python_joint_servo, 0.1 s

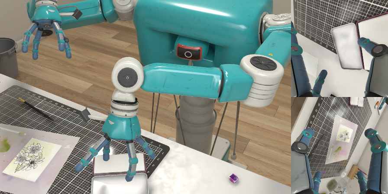R joints 55 65 0 123 85 -98 67, 472 -279 206, 54 37 -76, 84 -28 46, 124, tips 0 -69 124, 68 0 123, 0 68 123, -68 0 123. L joints 99 27 -67 66 -112 89 -57, 637 67 82, 38 7 -92, -39 -89 -23, 89, tips 0 54 124, 96 0 109, 0 -48 123, -96 0 109. Torso joints 250. Camera 1056 403 662, -69 -42 -59, -52 86 -1
right.servo_j([0.959, 1.134, -0.003, 2.147, 1.480, -1.711, 1.170])
right.gripper.move(0.124)
right.move_thumb(0.000, -0.069, 0.124)
right.move_index(0.068, 0.000, 0.123)
right.move_middle(0.000, 0.068, 0.123)
right.move_ring(-0.068, 0.000, 0.123)
left.servo_j([1.721, 0.470, -1.163, 1.160, -1.948, 1.556, -0.998])
left.gripper.move(0.089)
left.move_thumb(0.000, 0.054, 0.124)
left.move_index(0.096, 0.000, 0.109)
left.move_middle(0.000, -0.048, 0.123)
left.move_ring(-0.096, 0.000, 0.109)
torso.move(0.250)

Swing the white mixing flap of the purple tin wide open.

right.gripper.move(0.125)
right.move_index(0.069, 0.000, 0.123)
right.move_middle(0.000, 0.069, 0.123)
left.servo_j([1.728, 0.449, -1.152, 1.129, -1.891, 1.580, -1.090])
left.gripper.move(0.071)
left.move_thumb(0.000, 0.046, 0.124)
left.move_index(0.097, 0.000, 0.109)
left.move_middle(0.000, -0.036, 0.123)
left.move_ring(-0.096, 0.000, 0.108)
